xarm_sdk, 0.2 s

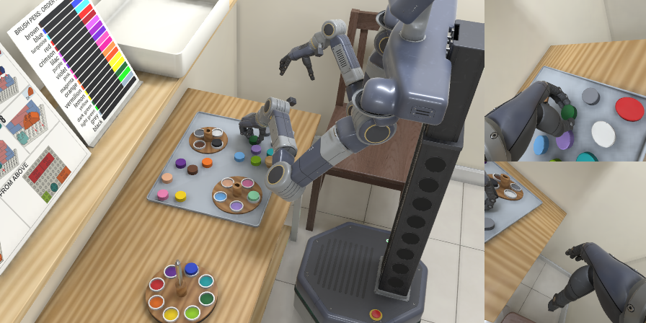R 402 -342 118, 0 0 -100, 100 0 0, 96, tips 15 -12 123, 21 106 124, 4 106 125, -13 107 122, -28 104 102. L 479 -50 26, 0 0 -100, -87 50 0, 28, tips 15 -26 124, 23 -68 125, 6 -69 125, -10 -40 63, -21 -39 56. Base. Camera 63 1384 1357, 22 -68 -70, -95 -31 0
right.set_servo_cartesian([402.0, -342.2, 117.8, -180.0, -0.2, 90.0])
right.set_gripper_position(850)
right.move_thumb(15.0, -12.0, 123.1)
right.move_index(21.1, 105.6, 124.2)
right.move_middle(4.0, 106.3, 125.3)
right.move_ring(-12.5, 106.7, 121.6)
right.move_little(-28.1, 104.4, 102.2)
left.set_servo_cartesian([478.9, -49.8, 25.6, -179.8, 0.0, -120.0])
left.set_gripper_position(245)
left.move_thumb(15.3, -26.2, 124.0)
left.move_index(23.4, -68.5, 125.1)
left.move_middle(6.1, -69.3, 124.7)
left.move_ring(-9.5, -40.3, 63.0)
left.move_little(-20.6, -39.0, 56.4)
base.move(0.0, 0.0, 0.0)

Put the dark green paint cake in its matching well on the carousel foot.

right.set_servo_cartesian([402.1, -342.3, 117.8, -180.0, -0.2, 90.1])
left.set_servo_cartesian([478.6, -46.4, 44.0, -179.8, 0.0, -120.0])
left.set_gripper_position(114)
left.move_thumb(16.3, -37.0, 121.9)
left.move_index(22.5, -61.5, 124.1)
left.move_middle(6.2, -63.3, 123.6)
left.move_ring(-9.6, -40.5, 61.5)
left.move_little(-20.6, -39.0, 54.0)
